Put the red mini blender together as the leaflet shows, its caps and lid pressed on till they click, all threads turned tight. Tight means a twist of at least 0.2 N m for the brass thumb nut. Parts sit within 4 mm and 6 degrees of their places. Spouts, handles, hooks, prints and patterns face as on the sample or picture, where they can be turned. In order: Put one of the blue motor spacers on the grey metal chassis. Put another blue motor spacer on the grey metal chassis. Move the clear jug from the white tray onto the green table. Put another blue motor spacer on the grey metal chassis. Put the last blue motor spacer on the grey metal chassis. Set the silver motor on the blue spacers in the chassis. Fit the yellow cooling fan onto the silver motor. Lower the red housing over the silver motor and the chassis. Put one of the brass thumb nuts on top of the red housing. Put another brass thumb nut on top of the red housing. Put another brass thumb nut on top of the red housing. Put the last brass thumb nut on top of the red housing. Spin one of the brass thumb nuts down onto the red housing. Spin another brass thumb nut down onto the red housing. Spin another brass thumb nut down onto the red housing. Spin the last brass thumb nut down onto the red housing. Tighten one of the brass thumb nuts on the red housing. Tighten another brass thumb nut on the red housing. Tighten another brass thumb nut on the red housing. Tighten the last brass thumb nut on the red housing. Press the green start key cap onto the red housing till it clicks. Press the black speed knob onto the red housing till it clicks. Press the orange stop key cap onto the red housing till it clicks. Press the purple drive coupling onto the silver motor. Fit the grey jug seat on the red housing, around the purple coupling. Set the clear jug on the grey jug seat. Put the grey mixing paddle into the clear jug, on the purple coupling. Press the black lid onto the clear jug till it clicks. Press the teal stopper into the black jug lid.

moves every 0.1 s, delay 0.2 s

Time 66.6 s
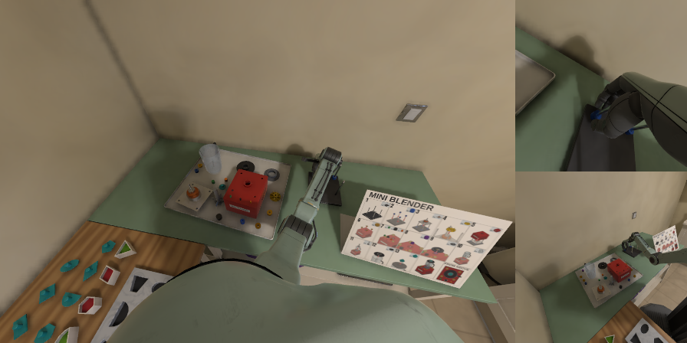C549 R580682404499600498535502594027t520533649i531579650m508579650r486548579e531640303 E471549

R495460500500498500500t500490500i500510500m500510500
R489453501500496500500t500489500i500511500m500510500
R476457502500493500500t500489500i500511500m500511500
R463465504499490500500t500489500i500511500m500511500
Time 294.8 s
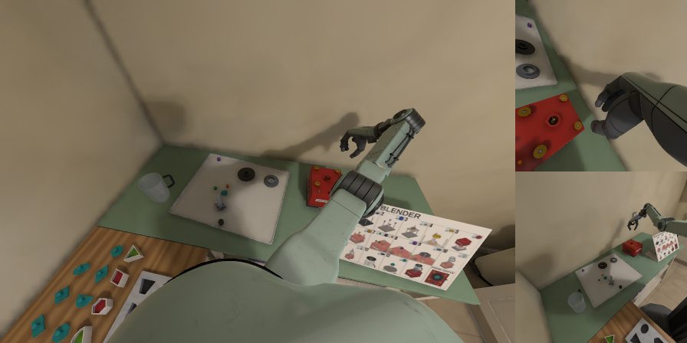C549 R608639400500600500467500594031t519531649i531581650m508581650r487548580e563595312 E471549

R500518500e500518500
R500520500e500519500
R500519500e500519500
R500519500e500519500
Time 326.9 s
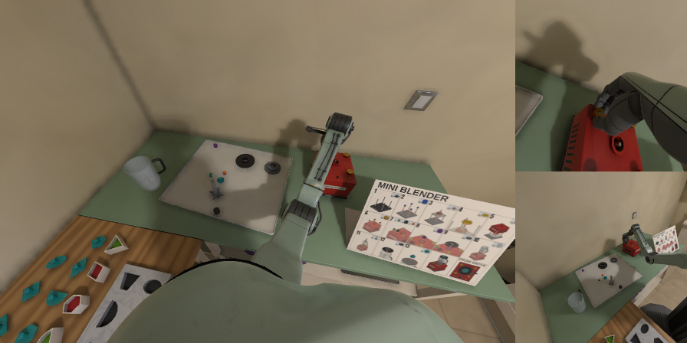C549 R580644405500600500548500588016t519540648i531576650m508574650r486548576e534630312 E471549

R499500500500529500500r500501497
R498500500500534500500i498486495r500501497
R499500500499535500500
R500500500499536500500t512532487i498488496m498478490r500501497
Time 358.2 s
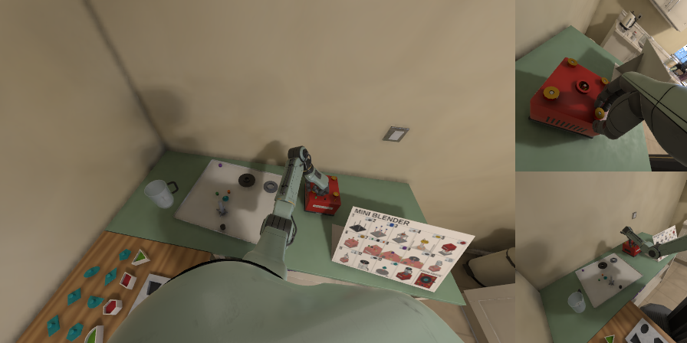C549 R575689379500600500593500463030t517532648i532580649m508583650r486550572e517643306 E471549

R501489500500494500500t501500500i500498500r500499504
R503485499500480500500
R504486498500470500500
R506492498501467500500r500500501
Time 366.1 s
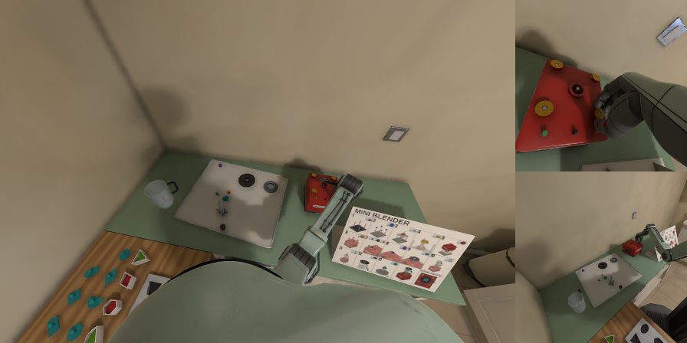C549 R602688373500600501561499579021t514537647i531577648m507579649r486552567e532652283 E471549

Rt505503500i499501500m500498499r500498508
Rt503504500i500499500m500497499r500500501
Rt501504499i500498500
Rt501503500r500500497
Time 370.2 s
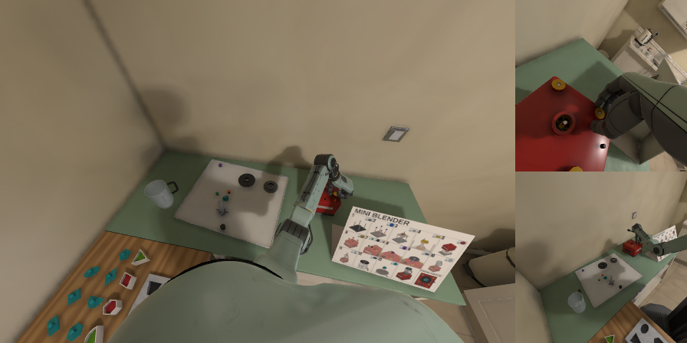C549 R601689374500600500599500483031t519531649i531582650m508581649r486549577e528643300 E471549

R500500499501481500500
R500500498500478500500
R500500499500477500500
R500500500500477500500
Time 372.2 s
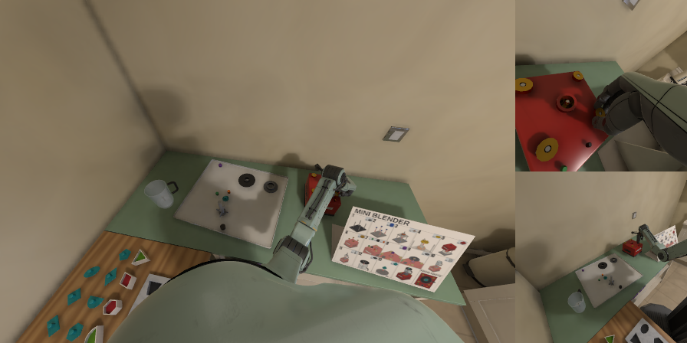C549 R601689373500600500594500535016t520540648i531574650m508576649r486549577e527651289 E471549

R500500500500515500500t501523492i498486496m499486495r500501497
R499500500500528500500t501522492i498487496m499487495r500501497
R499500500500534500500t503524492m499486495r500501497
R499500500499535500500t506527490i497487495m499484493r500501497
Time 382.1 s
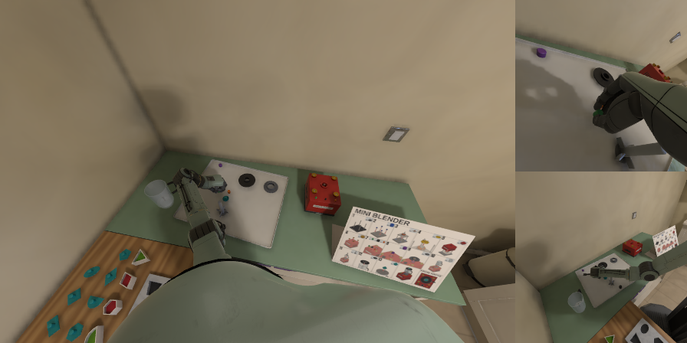C549 R444709393505600503586494550008t520543648i531572649m508569650r486551568e461644299 E471549

R552488490500502500500
R552488490500502499500
R552487490500502499500
R552487490499503499500
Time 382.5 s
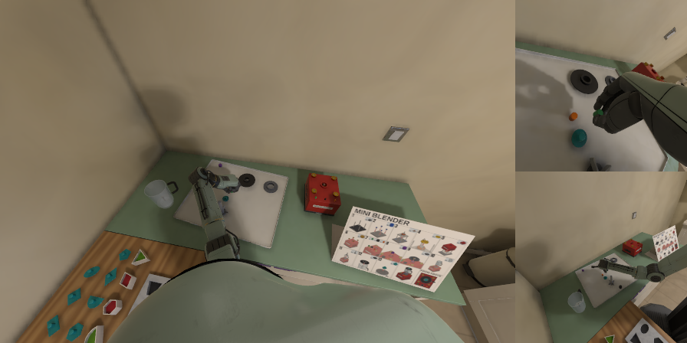C549 R468703389504600503588495547008t520543648i531572649m508569650r486551568e476655289 E471549

R552488491
R552488491500502500500
R552488490500502500500
R552487490500502499500
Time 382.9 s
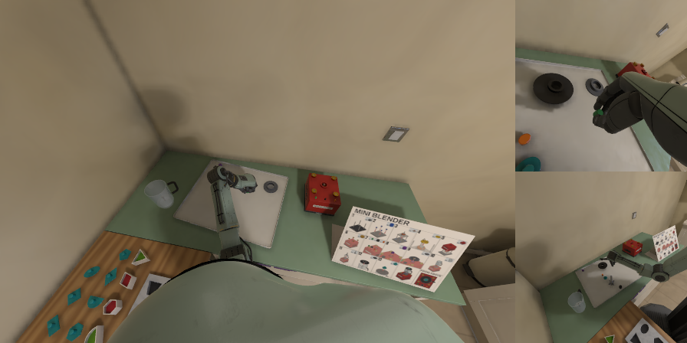C549 R489698385505600502589495545008t520543648i531572649m508570650r486551568e483658285 E471549

R551487491500503499500
R551487491500503499500
R552487491500502499500
R552487491500502499500
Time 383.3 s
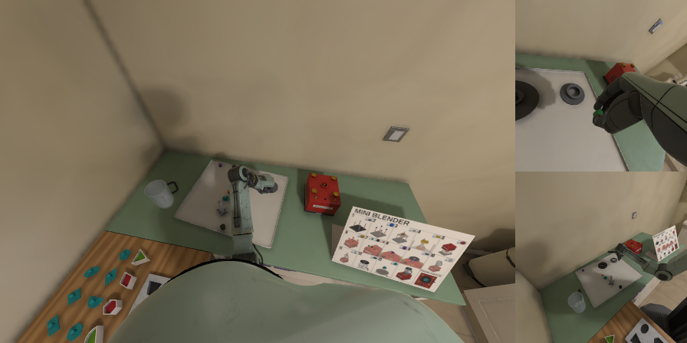C549 R512693381504600502591495542008t520543648i531572649m508570650r486551568e491661281 E471549

R552487490500502499500
R552487490500502499500
R551487490500503499500
R551487491
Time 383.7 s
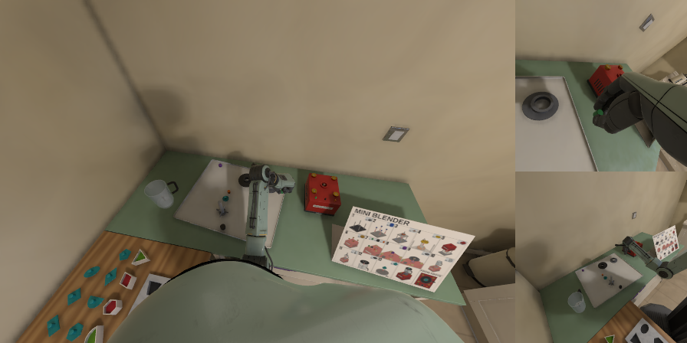C549 R538686376505600502592495539008t520543648i531572649m508570650r486551568e500661279 E471549

R552487491500502500500
R552487491500503500500
R549488491
R537497493500501499500
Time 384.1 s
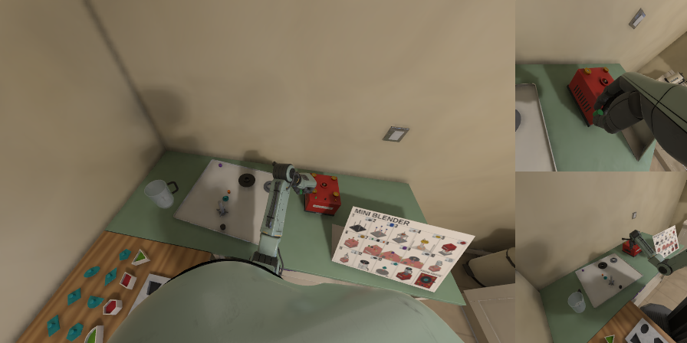C549 R558681373504600502593495536008t520543648i531572649m508570650r486551568e506660281 E471549

R523506495500501499500
R510507498
hold
hold
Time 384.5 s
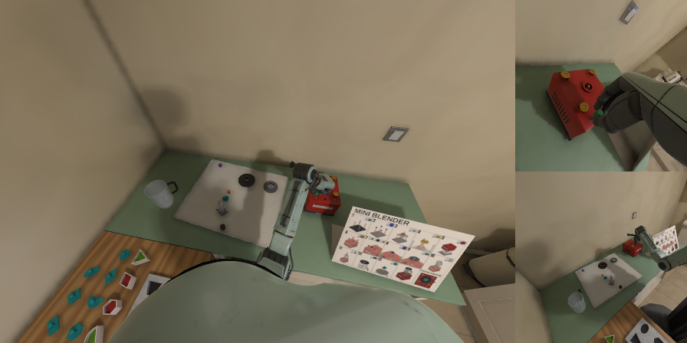C549 R574680370504600502594495534008t520543648i531572649m508570650r486551568e512659282 E471549

hold
R500505499
R500511498500501499500
R499511498
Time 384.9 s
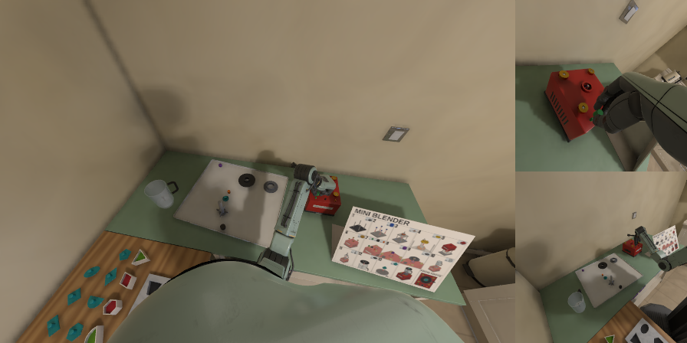C549 R575681370505600502594495534008t520543648i531572649m508570650r486551568e513659282 E471549

R499508499
R500507500
R500506500
R500503500
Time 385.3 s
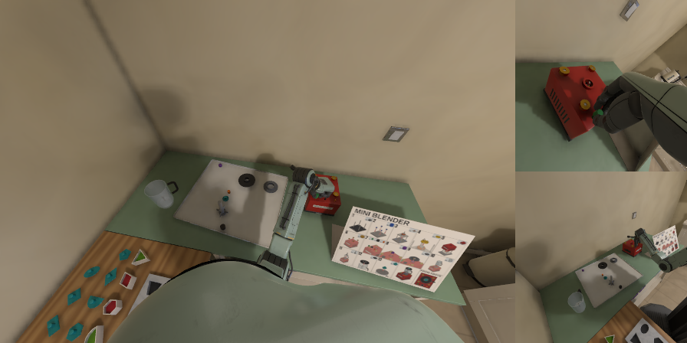C549 R575685369506600502594494533008t520543648i531572649m508570650r486551568e512660280 E471549

hold
hold
R500504500
R500507500
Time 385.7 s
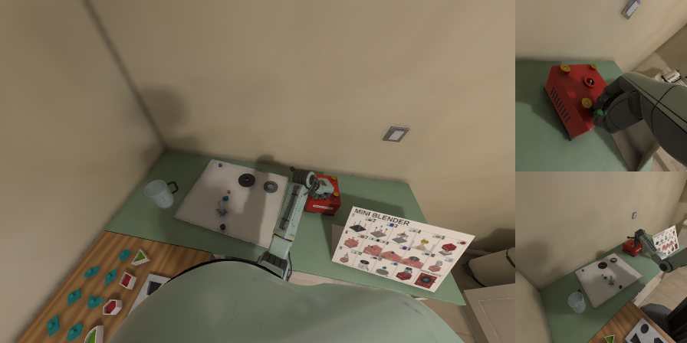C549 R575686369506600502594494533008t520543648i531572649m508570650r486551568e512660280 E471549

R500508500t500510497i500495499m499494497r500501499
R500510499
R500513499499500501500
R500514500
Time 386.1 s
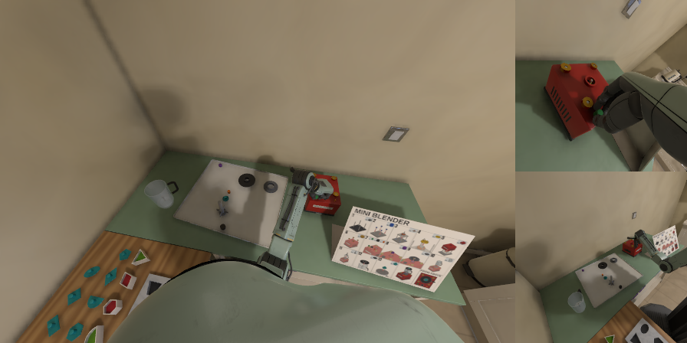C549 R575688369506600502594493533008t520543648i531571649m508569649r486551568e512660279 E471549

Rt501511497i498496499m500496499
hold
R501509500
R501504500
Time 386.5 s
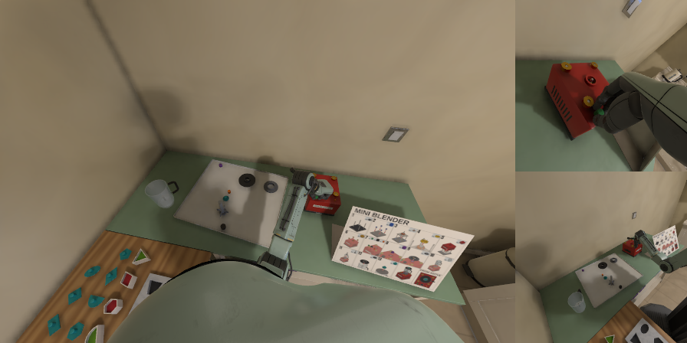C549 R576689370506600503594494533007t519544648i531571650m508569649r486552567e512660280 E471549

R501500500
R501496499
R500496499
hold
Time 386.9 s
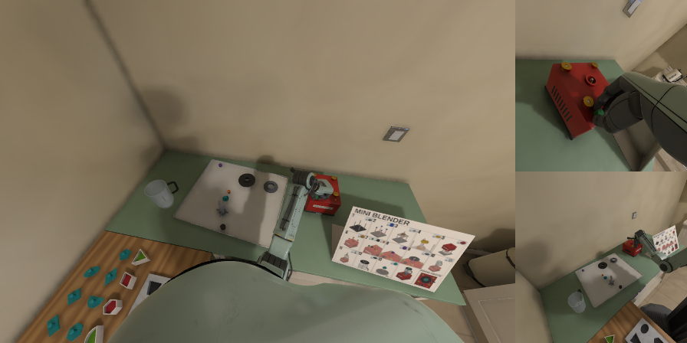C549 R575688369505600502594495533008t519544648i531572650m508569649r486552567e512660279 E471549

hold
R501497500t500505499i500497499m500497499
Rt500499500i500499500m500499500
Ri500501500m500501500
hold
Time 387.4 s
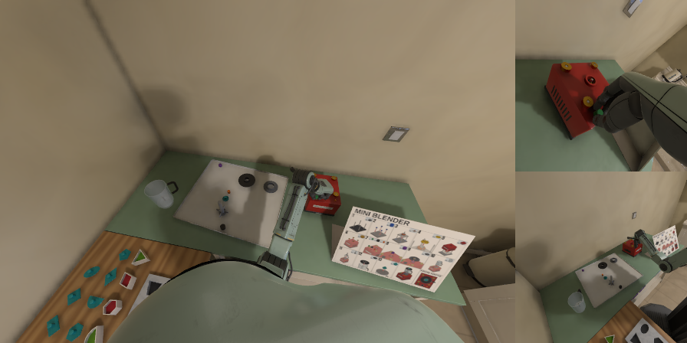C549 R575688369505600501594495533009t520543649i531572650m508569650r486552567e512660279 E471549

Rt500500499i500502500m500502500
Ri500502500m500502500
Rt500496500i500505500m500505500r500500501
Rt500491500i500507500m500508500r500498506
Rt500490500i500508500m500509500r500497508
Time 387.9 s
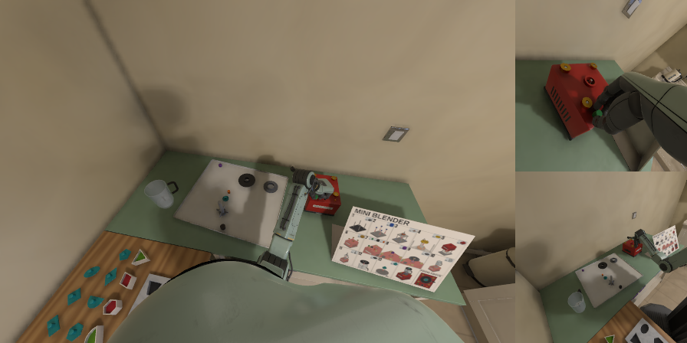C549 R575687369505600501594495533013t519541648i531574650m508571650r486552567e512660280 E471549

Rt500493500i500504500r500497508
Rr500499506
Rr500500504
Rr500500503
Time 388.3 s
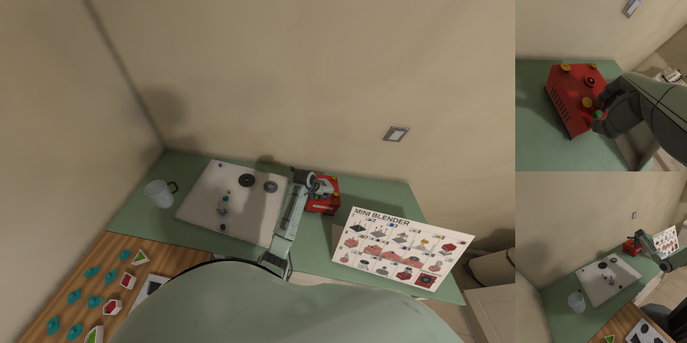C549 R575687369505600501594495533031t519531648i531582650m508581650r486548575e512660280 E471549

hold
R499493499r500500501
R499480499500499500500
R492474499500495500500
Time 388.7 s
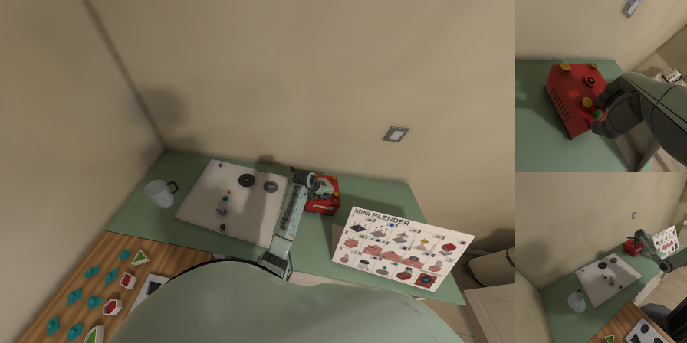C549 R575687369505600501594495533032t519530648i531582650m508581650r486548579e512660280 E471549

R481477496500489500500
R471488493499485500500
R467499492499483500500
R466507492500482501500
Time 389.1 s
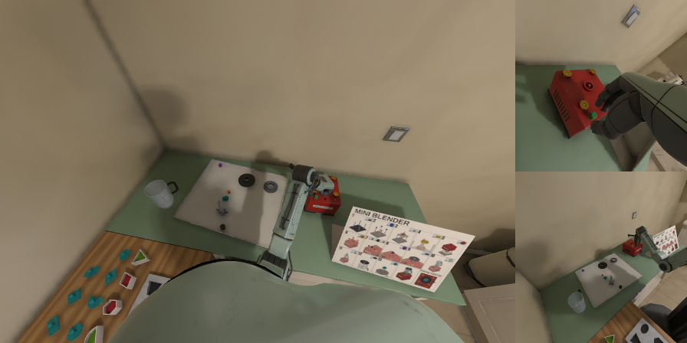C549 R571678368505600502591494541032t519530648i531582650m508581650r486548580e511660279 E471549

R467510493500481501500
R467510493500482501500
R467509492499482501500
R467509492499482501500
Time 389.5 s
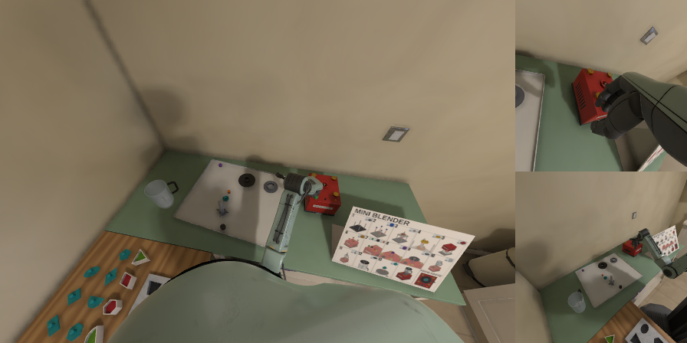C549 R556679365505600503577495564033t519530648i531582650m508581650r486548580e506664270 E471549

R466509493500482501500
R466509493500481501500
R467510492499481501500
R468509493499482501500
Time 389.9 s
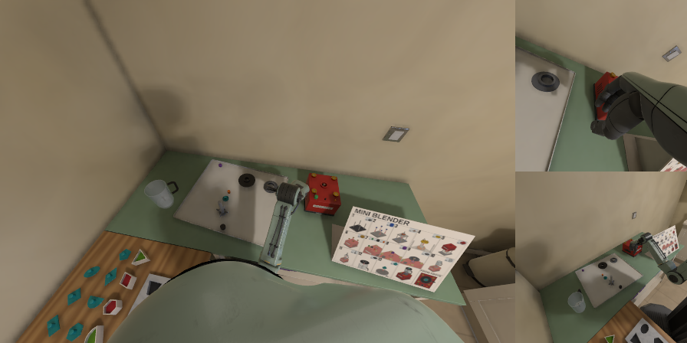C549 R541683362504600503556495582033t519530648i531582650m508581650r486548580e501667260 E471549

R467509493500482501500
R466509493500482501500
R466509492499482501500
R467509492499482501500
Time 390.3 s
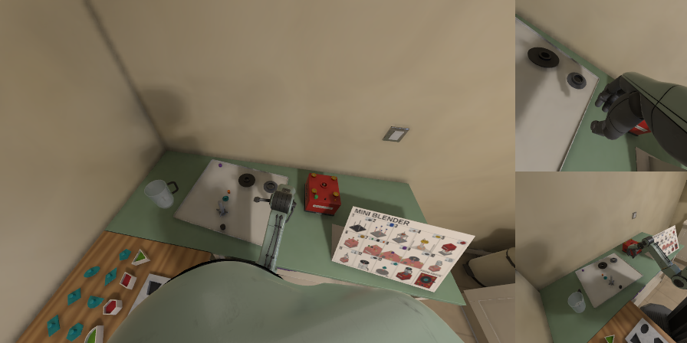C549 R527687358502600503531496595033t519530648i531582650m508581650r486548580e498668252 E471549

R467509493500482501500
R467509493499482501500
R467509493499482501500
R467509493499482501500
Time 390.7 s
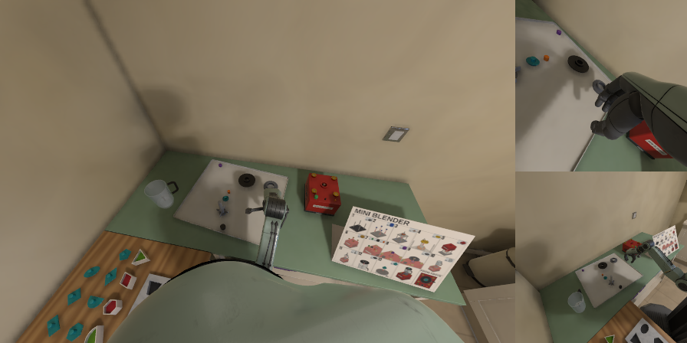C549 R512691355501600503503497600033t519530648i531582650m508581650r486548580e496669246 E471549

R467509493500481501500
R467509493500481501500
R467509493499482500500
R467509493499482500500
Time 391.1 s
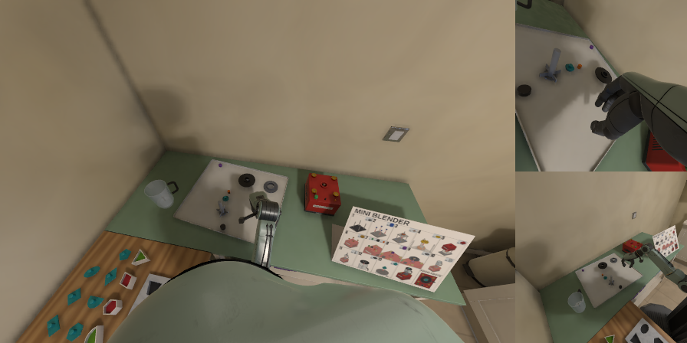C549 R497695352500600502475498597033t519530648i531582650m508581650r486548580e495669243 E471549

R467509493499482501500
R467509493499482501500
R466509493500482501500
R466509493500482501500
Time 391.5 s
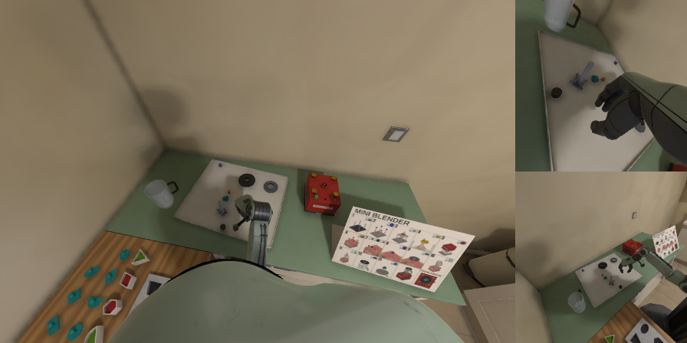C549 R482699348500600501449499586033t519530648i531582650m508581650r486548580e495669243 E471549

R467509493499482500500
R467508493499482500500
R467509493499482500500
R473511495500485501500
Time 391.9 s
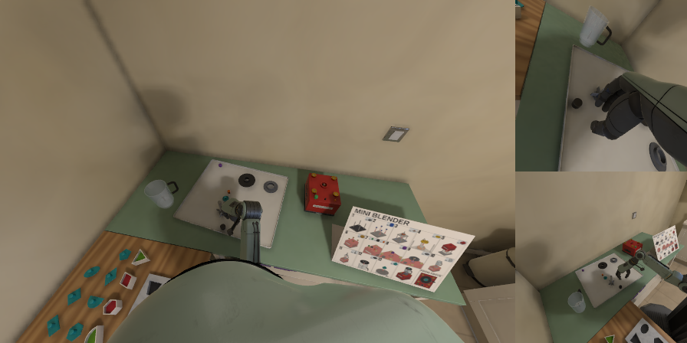C549 R467703345501600501427500569033t519530648i531582650m508581650r486548580e495669245 E471549

R482515497500490501500
R492514498500495501500
R497507499
hold
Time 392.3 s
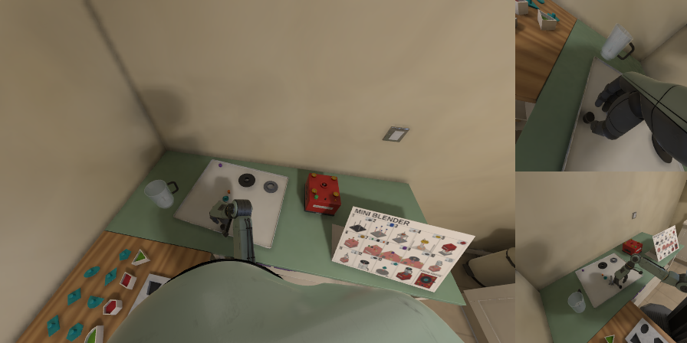C549 R455709343501600500414501551033t519530648i531582650m508581650r486548580e494669248 E471549

hold
hold
R501507500
R502514499
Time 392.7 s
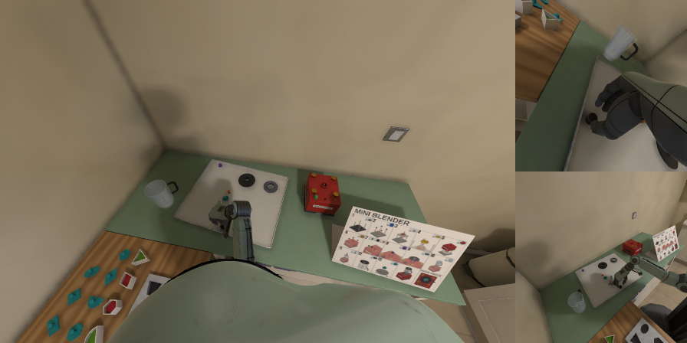C549 R455710342500600500413500550033t519530648i531582650m508581650r486548580e494669248 E471549

R501515499
R501512499
R500510500
R500509500
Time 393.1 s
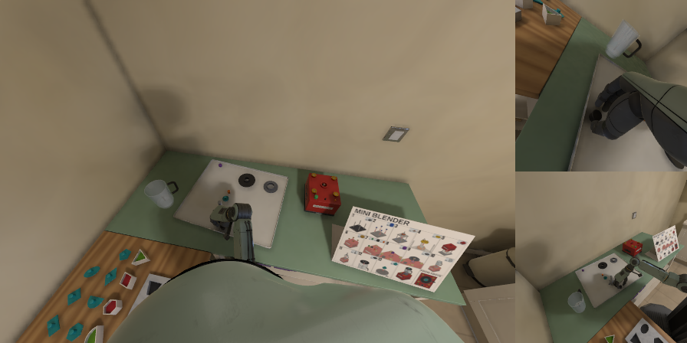C549 R455716342500600500413500550033t519530648i531582650m508581650r486548580e494669247 E471549

R500505500
hold
R500500500
hold
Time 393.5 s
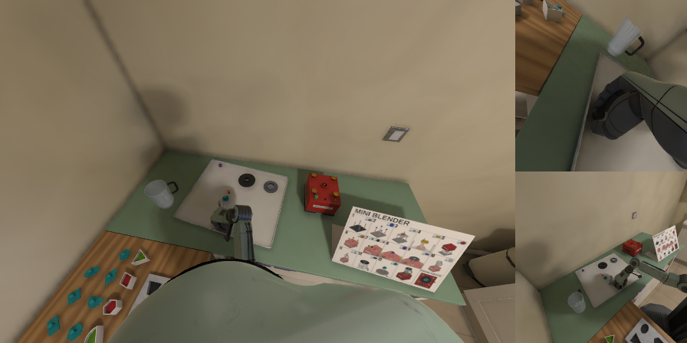C549 R455719342500600500413500550033t519530648i531582650m508581650r486548580e494669246 E471549

Rt500501500i500497500m500498500
Rt500505500i500494500m500494500
Rt500508500i500494500
Rt500504500i500493499m500494499
Rt500500501m500495499
Rt501503499i499497499m500498499r500500499
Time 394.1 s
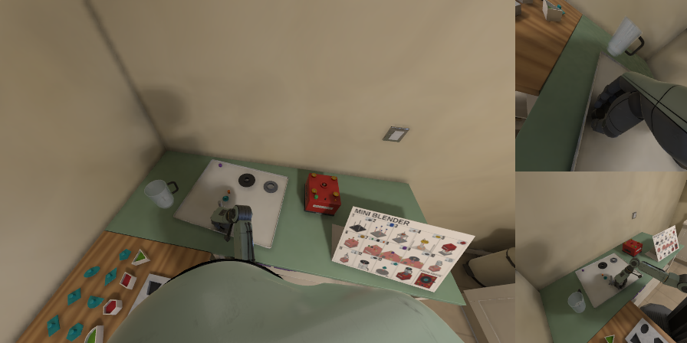C549 R455719342500600500413500550022t519535649i531576650m508576650r486548580e494669246 E471549

Rt501510497i499497499m500497499r500500497
Rt501514496i499496499m500497498r500500496
Rm500496498
Ri499493498m500494498r500500497
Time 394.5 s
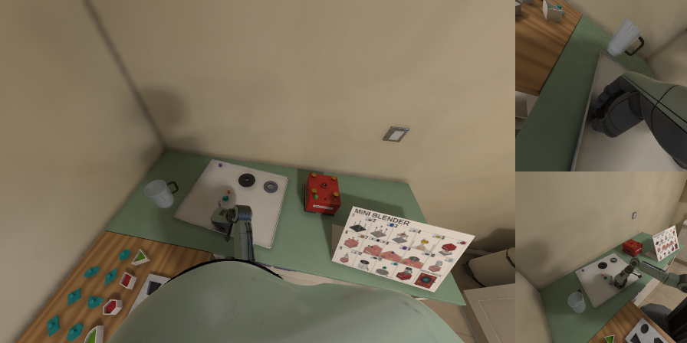C549 R455719342500600500413500550020t520536648i531575650m508575650r486548578e494669246 E471549

R500499500r500500497
R500494500r500500497
R500488500r500501497
R500483501r500501497
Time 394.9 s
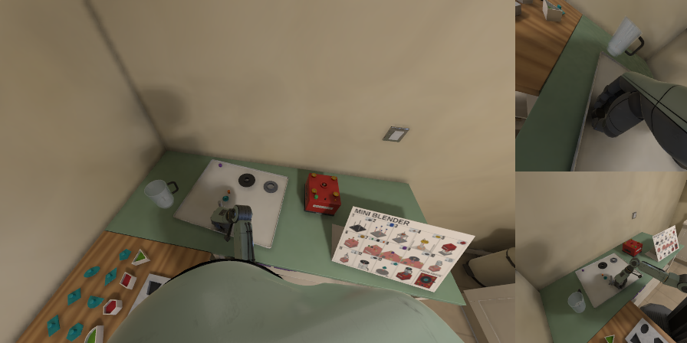C549 R455718342500600500413500550019t519537648i531575650m508575650r486548574e494669246 E471549

R500482500
R500489500r500501497
R500497500499500500500
hold
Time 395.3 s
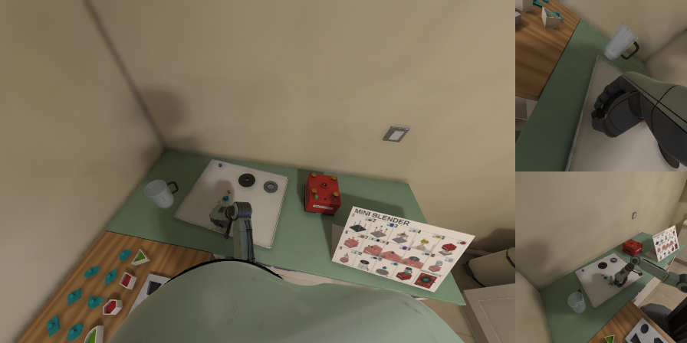C549 R455711342500600501413500550019t519537648i531575650m508575650r486549570e494669247 E471549

Rr500502499
R502499500
R512496502500503500500
R525492505500507500500
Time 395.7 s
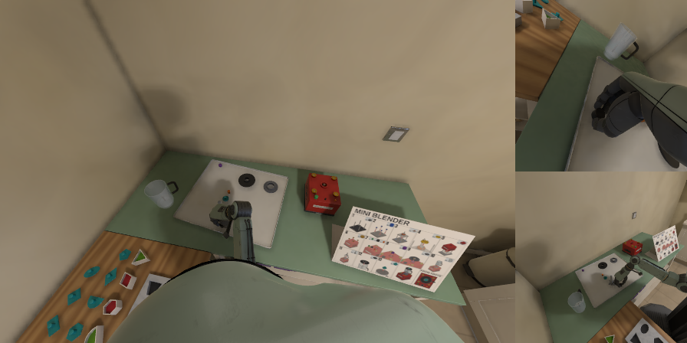C549 R455711342500600500413500550019t519537648i531575650m508575650r486551568e494669247 E471549

R538489507500511500500
R547486509500513499500
R551485509500513499500
R552485510500513499500
